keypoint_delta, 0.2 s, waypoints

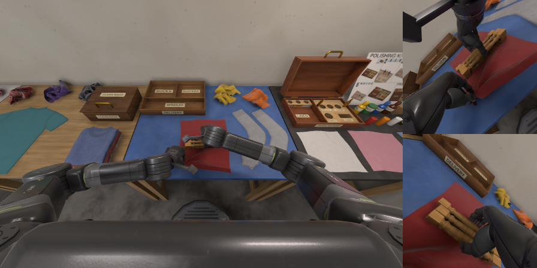R 18 587 368, 0 100 0, -12 0 99, 55, tips 15 15 124, 21 85 126, 4 84 125, -13 83 121, -28 82 110. L -95 589 254, 0 100 -1, -18 -1 -98, 0, tips 18 -47 125, 21 -61 126, 3 -46 125, -13 -47 122, -27 -49 109. Base. Head 0 54. Camera 624, 0 82 58, 100 0 0

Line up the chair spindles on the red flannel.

R500500500500499495499500504t500499500i500501500m500501500r501501500l500501500 L500500500500500500500500500t500479491i499514495m501505497r500500500l500500500 B500500500
